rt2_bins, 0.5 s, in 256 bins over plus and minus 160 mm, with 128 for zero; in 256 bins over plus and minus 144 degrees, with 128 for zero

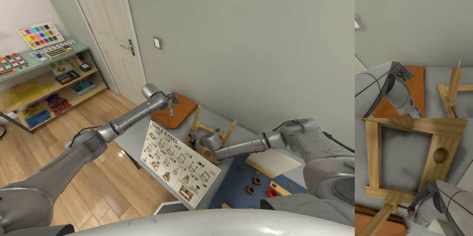R 573 -143 66, 82 48 -30, -31 -6 -95, 2, tips 16 37 134, 18 64 135, 7 48 68, -11 47 60. L 692 -56 214, -19 -37 -91, -95 30 8, 104, tips 9 10 133, 25 -112 135, 6 -113 135, -11 -113 131. Base. Camera 130 -8 825, 62 -7 -78, -11 -99 0

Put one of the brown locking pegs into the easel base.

0 125 127 130 128 128 128 247 127 115 132 127 141 132 128 128 128 128 128 128 128 128 128 128 128 128 0 128 128 128 128 128 128 128 128 128 128 128 128 128 128 128
